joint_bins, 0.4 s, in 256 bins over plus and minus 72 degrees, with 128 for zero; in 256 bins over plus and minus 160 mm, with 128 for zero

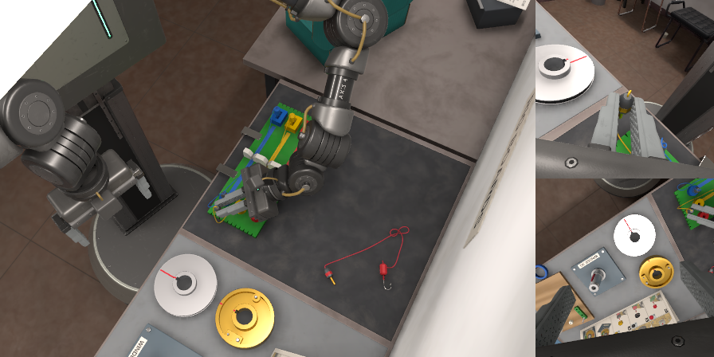R joints 118 17 -96 131 -73 22 -153, 372 -104 394, 0 0 -100, 0 100 0, 110. L joints 63 35 -106 92 -33 35 -154, 363 81 106, -45 -76 -47, -86 51 0, 13. Torso joints 867. Base. Camera 799 -107 1166, -36 26 -90, 66 75 -5

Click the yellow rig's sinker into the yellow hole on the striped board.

128 128 128 128 128 128 128 255 127 133 123 121 127 136 117 0 128 128 128 128
